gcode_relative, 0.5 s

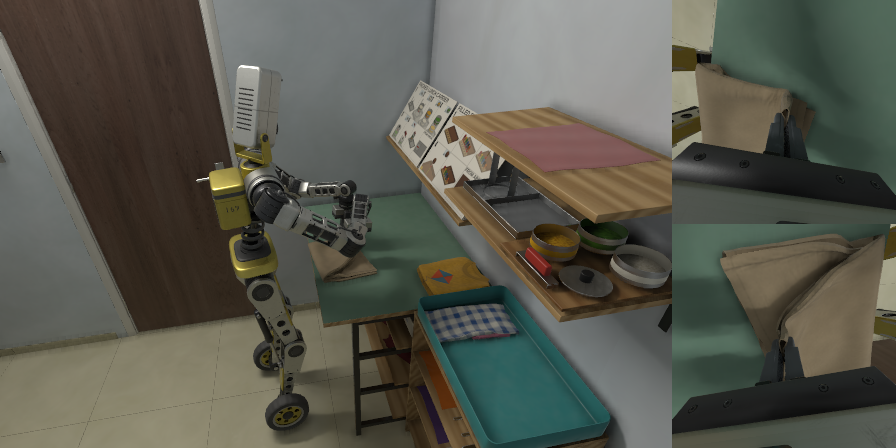R 403 -27 861, -14 0 -99, -99 3 14, 5. L 397 105 862, -14 0 -99, 99 -2 -14, 4. Base. Camera -83 -1307 1826, 26 81 -53, 94 -33 -5

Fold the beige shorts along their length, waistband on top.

T1 G91 G1 X0.0 Y0.0 Z0.0 A0.0 B0.0 C0.0 S0.0
T2 G91 G1 X-0.7 Y0.6 Z-1.2 A0.0 B0.0 C0.0 S0.0
